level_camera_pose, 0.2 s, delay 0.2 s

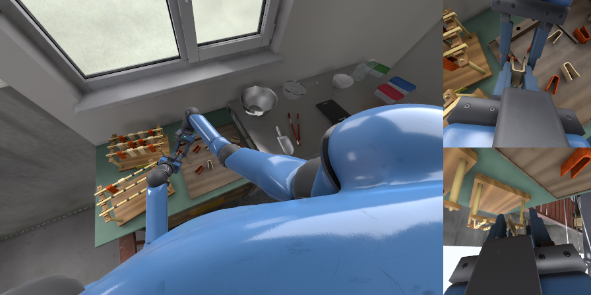R -227 723 390, -36 73 -58, 93 22 -29, 43. L -234 703 356, 8 64 76, 93 23 -29, 23. Base. Camera 877, 0 86 51, 100 0 0
R443681347464573442593522471043 L442676339508564576593523471023 B500500500

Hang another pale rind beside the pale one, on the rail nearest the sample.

R446684351466576444594522473043 L440673336507567574592524469020
